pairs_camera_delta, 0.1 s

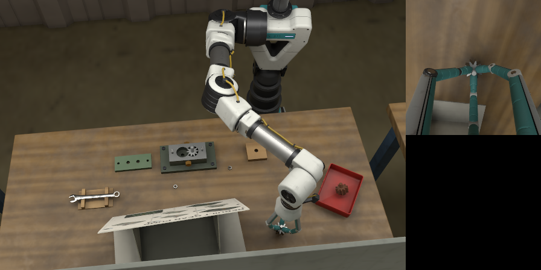R 253 296 1439, 1 53 85, -23 82 -52, 6, tips 0 -8 198, 9 6 199, -8 5 199. Base. Camera 1423, -2 -53 -85

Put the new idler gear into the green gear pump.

position x=+0 y=+0 z=+0 grip=+10 thumb thumb_x=+0 thumb_y=+17 thumb_z=-7 index index_x=-22 index_y=-14 index_z=-12 middle middle_x=+23 middle_y=-14 middle_z=-12
